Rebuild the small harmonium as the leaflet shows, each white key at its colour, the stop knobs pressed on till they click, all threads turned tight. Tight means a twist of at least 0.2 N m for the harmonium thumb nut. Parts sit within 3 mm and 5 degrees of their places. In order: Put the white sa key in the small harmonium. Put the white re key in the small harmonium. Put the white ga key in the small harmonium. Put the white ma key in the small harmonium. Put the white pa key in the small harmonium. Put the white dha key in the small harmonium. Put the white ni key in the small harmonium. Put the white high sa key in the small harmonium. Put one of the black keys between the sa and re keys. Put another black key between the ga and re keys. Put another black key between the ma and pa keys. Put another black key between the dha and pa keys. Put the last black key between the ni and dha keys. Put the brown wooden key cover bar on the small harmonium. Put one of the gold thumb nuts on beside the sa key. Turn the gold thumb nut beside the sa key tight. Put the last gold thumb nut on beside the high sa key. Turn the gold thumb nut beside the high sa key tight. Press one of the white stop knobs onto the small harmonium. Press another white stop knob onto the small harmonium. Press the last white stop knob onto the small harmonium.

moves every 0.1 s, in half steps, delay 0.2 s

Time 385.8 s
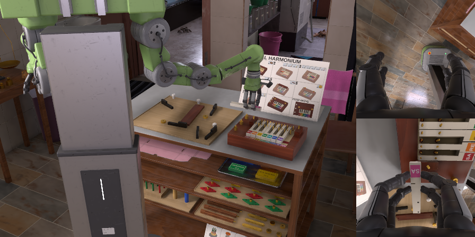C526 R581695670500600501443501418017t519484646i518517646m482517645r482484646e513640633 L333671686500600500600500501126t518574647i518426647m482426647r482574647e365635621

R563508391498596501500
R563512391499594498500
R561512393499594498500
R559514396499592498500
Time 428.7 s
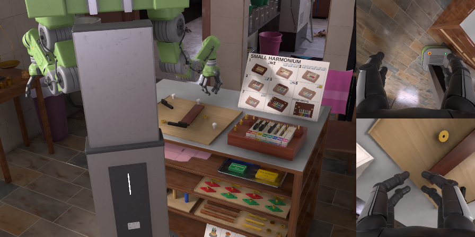C526 R537703738501600497407500463023t519481647i518520647m482520646r482480646e506647668 L338671678500600500599500515126t518574647i518426647m482426647r482574647e379635618

R451506510500428500500
R440506513503410501500r500496500
R433508512503402501500
R429506514500398500500
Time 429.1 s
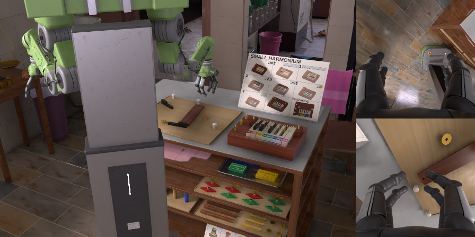C526 R532703739501600497420499440039t519472647i518527647m482527646r482473647e503647668 L338671678500600500599500516126t518574647i518426647m482426647r482574647e379635618

R429508514500398500500
R433510516501396502500
R432510515501396502500
R432508515501398502500
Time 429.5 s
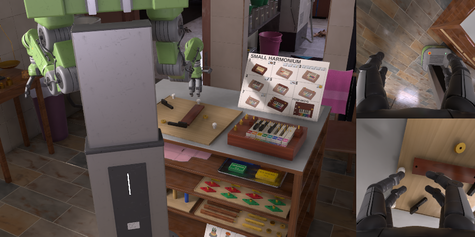C526 R517705742502600499480499402043t519470647i518529647m482529646r482471647e496648668 L338672678500600500599500516126t518574647i518426647m482426647r482574647e379635618

R431510513501398502500
R432508515501398502500
R432508515501396502500
R432508515499396503500
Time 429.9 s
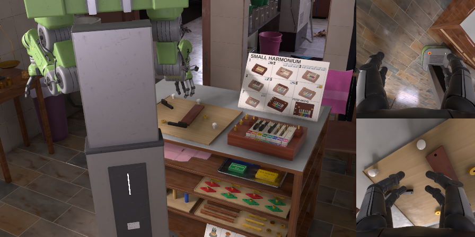C526 R501708747501600500562500421043t519470647i518529647m482529646r482471647e491647669 L338672678500600500599500516126t518574647i518426647m482426647r482574647e379635618

R432508515501398502500
R434508516501400502500
R436506515500402500500
R444504513500414500500
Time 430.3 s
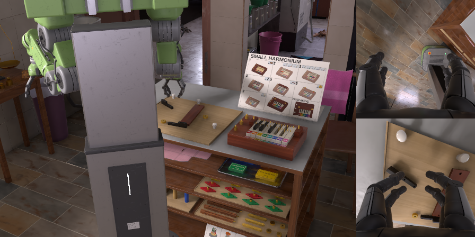C526 R486710750500600500599500486043t519470647i518529647m482529646r482471647e486644673 L338672678500600500599500516126t518574647i518426647m482426647r482574647e379635618

R455504508501432502500
R471502505501456502500
R485500501501476502500
R496498500500490500500
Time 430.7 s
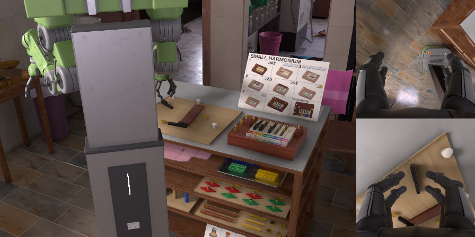C526 R474712754500600500588500547043t519470647i518529647m482529646r482471647e481641677 L338672678500600500599500516126t518574647i518426647m482426647r482574647e379635618

R499498498
hold
hold
hold
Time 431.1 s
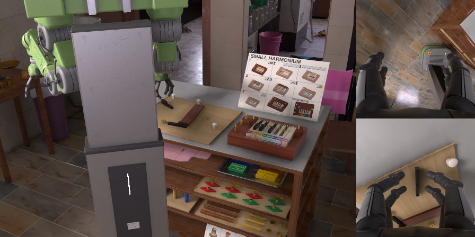C526 R472712754500600500582500557043t519470647i518529647m482529646r482471647e480640678 L338672678500600500599500516126t518574647i518426647m482426647r482574647e379635618

hold
R504498498
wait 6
R505512497t500506500i500494500m500495500r500505500
R508524498t500511500i500489500m500489500r500511500
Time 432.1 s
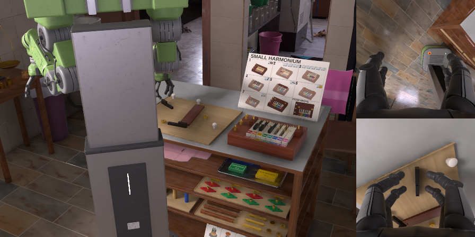C526 R472712754500600500582500557043t519470647i518529647m482529646r482471647e480640678 L338672678500600500599500516126t518574647i518426647m482426647r482574647e379635618

R507534497t500512500i500488500m500488500r500512500
R504536498t500512500i500488500m500488500r500512500
R502528499t500504499i500495499m500495499r500505499
R501514497503498501500t500512495i500482493m500483493r500517493
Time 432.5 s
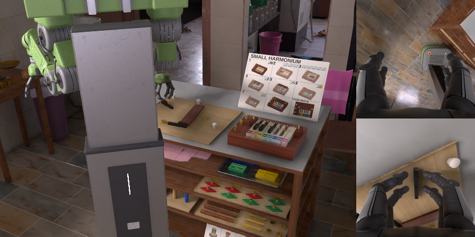C526 R473717754500600499582500557025t519480647i518521647m482521647r482479647e480641678 L338672678500600500599500516126t518574647i518426647m482426647r482574647e379635618

R501504497t500503500i500497500m500497500r500504500
Rt500506498i500491497m500492497r500508497
Rt500514495i500480491m500481492r500519492
Rt499519490i500472484m500472485r500527485
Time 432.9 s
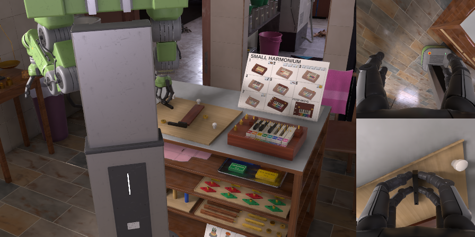C526 R474721754500600500582500558008t519487645i518512645m482512645r482488645e480642678 L338672678500600500599500516126t518574647i518426647m482426647r482574647e379635618

Rt499516492i500476487m500477488r500523488
Rt500514493i500479489m500480490r500520490
Rt500512494i500481491m500482492r500518492
Ri500482491m500483492r500517492
Rt500511495i500483492m500484493
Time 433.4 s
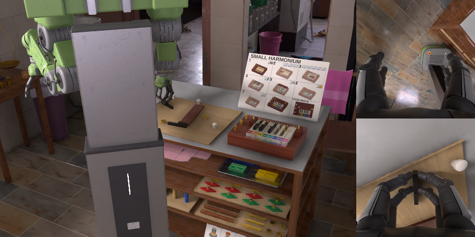C526 R474721754500600500582500558006t519488645i518511645m482511645r482489645e480642678 L338672678500600500599500516126t518574647i518426647m482426647r482574647e379635618

Rr500516493
Ri500484492m500485493
R501490497
R503480496500502500500
R508474489500510500500
R519474480500520500500
R544474457500542500500
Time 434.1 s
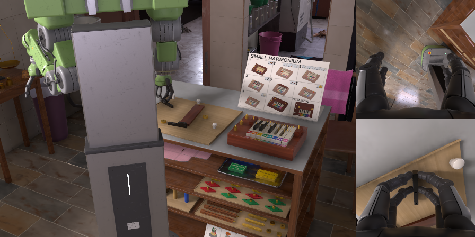C526 R474718754500600500583500556007t519488645i518511645m482511645r482489645e480642678 L338672678500600500599500516126t518574647i518426647m482426647r482574647e379635618

R569472436500564500500
R584474420500578500500
R592474414500586500500
R595474411497590499500
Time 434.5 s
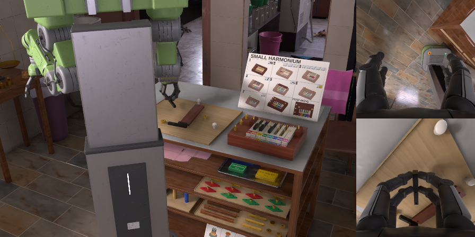C526 R485713744500600501597500524007t519488645i518511645m482511645r482489645e484647668 L338672678500600500599500516126t518574647i518426647m482426647r482574647e379635618

R596474413497592499500
R596474413497592499500
R595476411497592499500
R595476411497592499500
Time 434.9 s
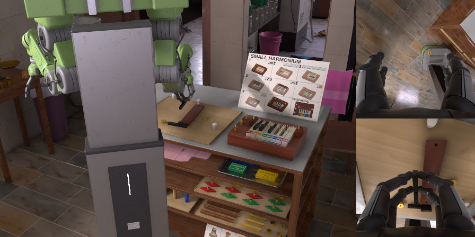C526 R502708727500600502594501467007t519488645i518511645m482511645r482489645e490653650 L338671678500600500599500516126t518574647i518426647m482426647r482574647e379635618

R595476411497592499500
R596476413497590499500
R596476413497590499500
R596476413496592497500
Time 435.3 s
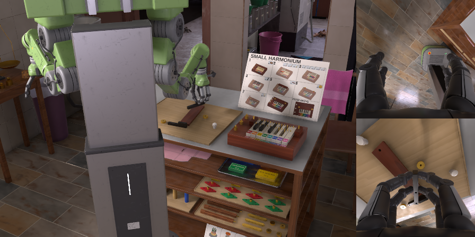C526 R524702706501600502546501411007t519488645i518511645m482511645r482489645e492654638 L338672678500600500599500516126t518574647i518426647m482426647r482574647e379635618

R597480410496592497500
R597480410497592499500
R597482410497592499500
R597484410497592499500
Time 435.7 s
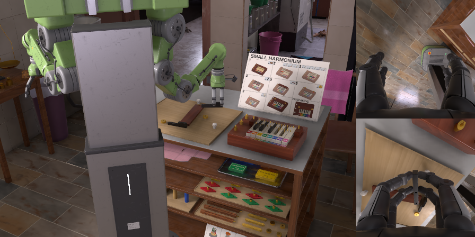C526 R544697687502600500481501402007t519488645i518511645m482511645r482489645e494654632 L338672678500600500599500516126t518574647i518426647m482426647r482574647e379635618

R595486411497590499500
R595488411496590497500
R597492410496592497500
R597498410497592499500
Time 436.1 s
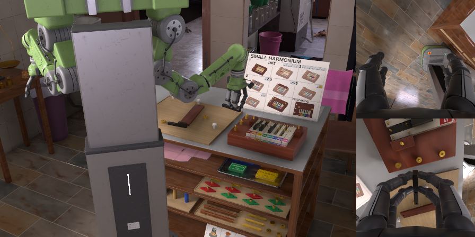C526 R564694669501600499424500435007t519488645i518511645m482511645r482489645e500654631 L338672678500600500599500516126t518574647i518426647m482426647r482574647e379635618

R597500410497592499500
R595506411497590499500
R592512414497586499500
R581516424497576499500
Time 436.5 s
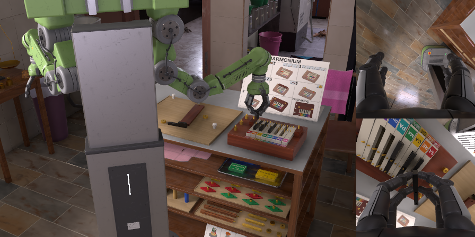C526 R584694650499600497400499497007t519488645i518511645m482511645r482489645e512653630 L338672678500600500599500516126t518574647i518426647m482426647r482574647e379635618

R564518439499562498500
R540518459498540496500
R522514476498522496500
R508510489499510498500
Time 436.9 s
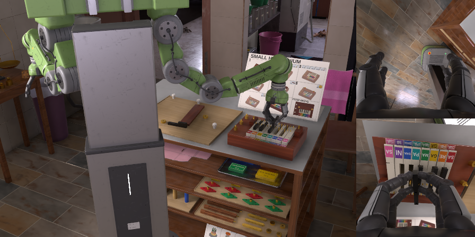C526 R600698636497600498411499546007t519488645i518511645m482511645r482489645e526652627 L338671678500600500599500516126t518574647i518426647m482426647r482574647e379635618

R503506496
hold
hold
hold
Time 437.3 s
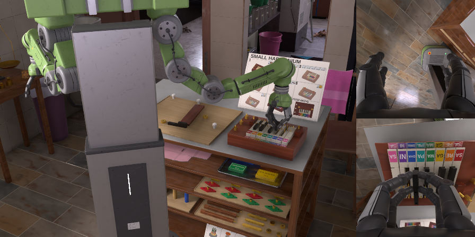C526 R602700634498600497415500552007t519488645i518511645m482511645r482489645e528653626 L338671678500600500599500516126t518574647i518426647m482426647r482574647e379635619

Ri500485493r500515493
R497498499
R496498500
hold
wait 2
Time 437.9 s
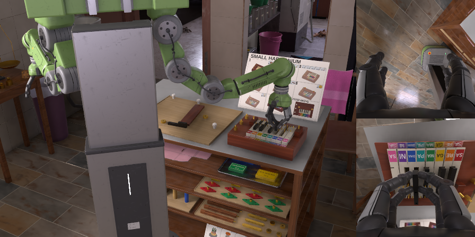C526 R601700634498600497415500552007t519488645i518511645m482511645r482488645e528653626 L338671678500600500599500516126t518574647i518426647m482426647r482574647e379635619

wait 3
R497500499
hold
R496502502
R498504501
R497510499
R498512496
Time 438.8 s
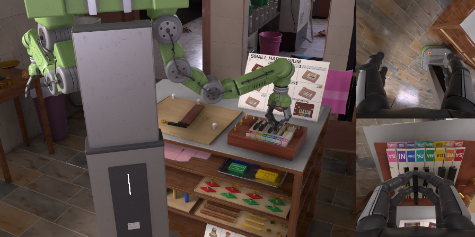C526 R601700634498600497415500552007t519488645i518511645m482511645r482488645e528653626 L338671678500600500599500516126t518574647i518426647m482426647r482574647e379635619

R497514499
R498514501
R500510500
hold
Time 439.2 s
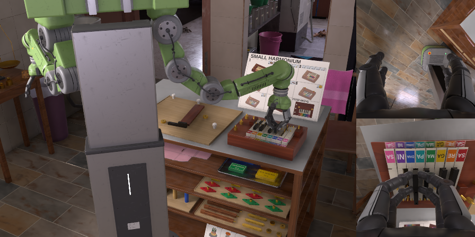C526 R601703634498600497415500552007t519488645i518511645m482511645r482488645e527654626 L338671678500600500599500516126t518574647i518426647m482426647r482574647e379635619

R498504501
hold
hold
hold
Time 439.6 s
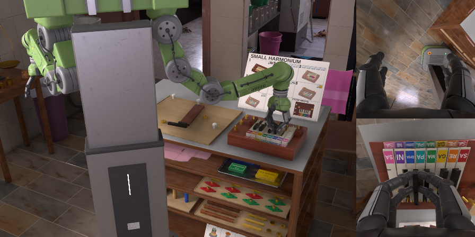C526 R601704634498600497415500552007t519488645i518511645m482511645r482489645e527654626 L338671678500600500599500516126t518574647i518426647m482426647r482574647e379635618

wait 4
R500502500
R499500498
R500500500500498500500i499484493m499486494r499515494
R500500500500496500500
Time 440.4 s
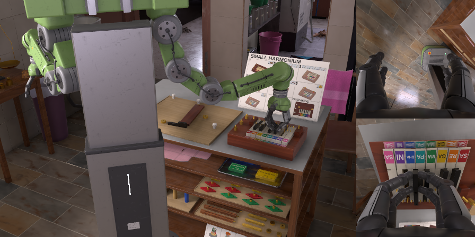C526 R601704634498600497415500552007t519488645i518511645m482511645r482489645e527654626 L338671678500600500599500516126t518574647i518426647m482426647r482574647e379635619

hold
R501500502
R499500503498502501500
hold
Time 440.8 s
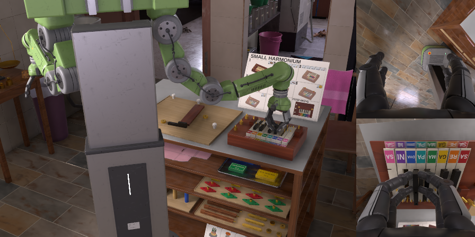C526 R601704634499600497414500551007t519488645i518511645m482511645r482488645e527654626 L338671678500600500599500516126t518574647i518426647m482426647r482574647e379635619

R499500503500502500500
R497500504500504500500
R496500502
hold
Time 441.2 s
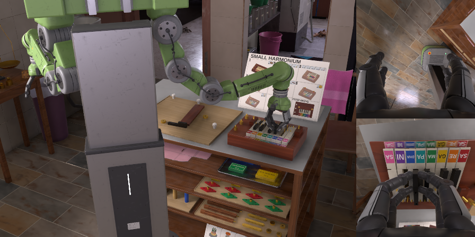C526 R601704634498600497415500552007t519488645i518511645m482511645r482488645e527654626 L338671678500600500599500516126t518574647i518426647m482426647r482574647e379635619

R499500498500498500500
hold
R499500498500498500500
R500498500
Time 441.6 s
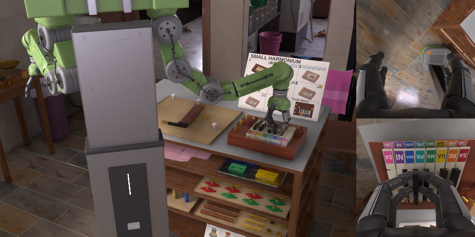C526 R601704634498600497415500552007t519488645i518511645m482511645r482488645e527655626 L338671678500600500599500516126t518574647i518426647m482426647r482574647e379635619

R500500500
R500502500
hold
hold
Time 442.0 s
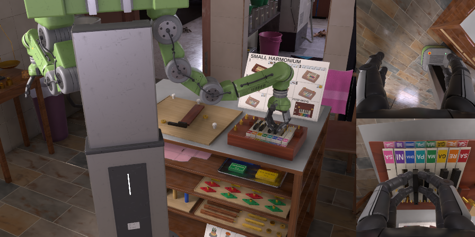C526 R601704634498600497414500552007t519488645i518511645m482511645r482488645e527654626 L338671678500600500599500516126t518574647i518426647m482426647r482574647e379635619

hold
Rt500506498i500492497m500493498r500508497
Rt500501500i500499500m500499500r500501500
Rt500499500i500501500m500501500r500499500
Rt500498500i500501500m500501500r500498500
Rt500498499i500502499m500502499
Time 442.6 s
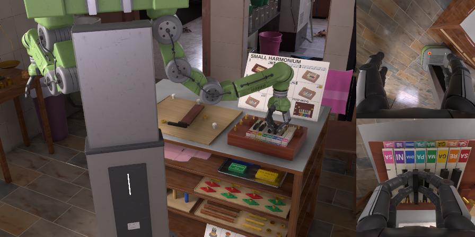C526 R601705634498600497414500552008t519488646i518512646m482512645r482488645e527655626 L338671678500600500599500516126t518574647i518426647m482426647r482574647e379635619

Rt500497500i500502500m500502500r500497500
Rt500497500i500503500m500503500r500497500
Rt500497500i500504500m500503500r500497500
Rt500497501i500504501m500504501r500497501
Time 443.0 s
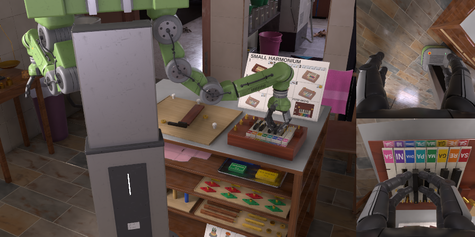C526 R601705634498600497414500552013t519485645i518514645m482514645r482486646e527655626 L338671678500600500599500516126t518574647i518426647m482426647r482574647e379635618

hold
R497494499m500504501
R497488499r500499500
R497482499i500501500
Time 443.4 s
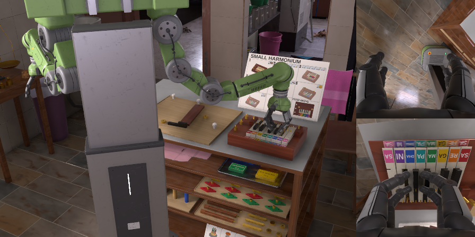C526 R601705634498600497414500552020t519481646i518518646m482516645r482482646e527654626 L338671678500600500599500516126t518574647i518426647m482426647r482574647e379635619

R499480498r500499500
R499484498t500499500i500501500r500499500
Ri500501500
hold
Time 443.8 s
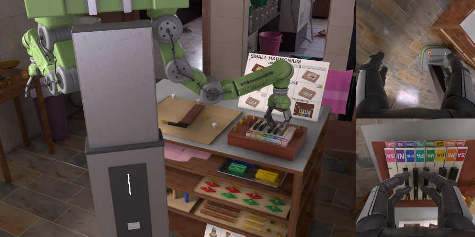C526 R601701634499600497414500552022t519481647i518519646m482519646r482481646e527654626 L338671678500600500599500516126t518574647i518426647m482426647r482574647e379635619

hold
R488494503500496500500t500495500i500506500m500506501r500494500
R474492510500488500500
R447492523502476499500
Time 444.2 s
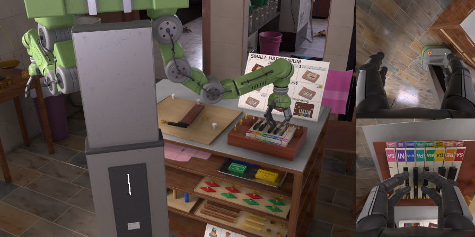C526 R601701634498600497414500551024t519480647i518520647m482520646r482480646e527653626 L338671678500600500599500516126t518574647i518426647m482426647r482574647e379635619

R421492535502464499500i500502500m500502500
R403494544500456500500
R394494548501452502500
R391496550501450502500
